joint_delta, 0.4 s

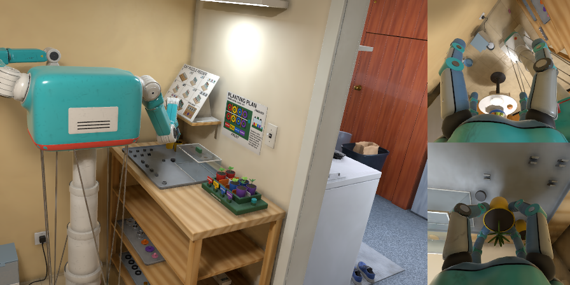R joints 12 27 34 90 17 -115 10, 342 -583 130, 0 -1 -100, 77 -64 0, 46, tips 0 -30 123, 30 0 123, 0 30 123, -29 0 123. L joints 92 34 -71 97 -83 92 -8, 416 52 365, 0 0 -100, 0 -100 0, 126, tips 0 73 123, 73 0 123, 0 -73 123, -73 0 123. Torso joints 667. Base. Camera -1573 418 872, 78 -54 -32, -53 -84 12

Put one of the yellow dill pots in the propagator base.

R310689441664828495718485t500510497i486500496m500487496r512500496 B500500500
